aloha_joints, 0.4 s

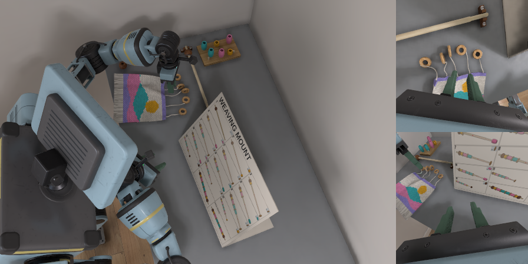R joints 112 5 -75 126 -136 96 70, 407 109 132, 55 45 -70, 63 -77 0, 40. L joints 87 61 -31 97 -95 111 6, 505 416 83, 2 -19 -98, -37 -91 17, 24. Torso joints 307. Base. Camera 407 -418 1440, 11 42 -90, 98 -18 3
[1.510, 1.071, -0.538, 1.689, -1.658, 1.937, 0.099, 0.22, 1.959, 0.095, -1.307, 2.207, -2.373, 1.669, 1.225, 0.36, 0.307, 0.000, 0.000, 0.000]

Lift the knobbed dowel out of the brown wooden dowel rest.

[1.779, 1.040, -0.900, 1.565, -1.744, 1.954, -0.180, 0.22, 1.961, 0.094, -1.305, 2.207, -2.371, 1.670, 1.225, 0.36, 0.306, 0.000, 0.000, 0.000]
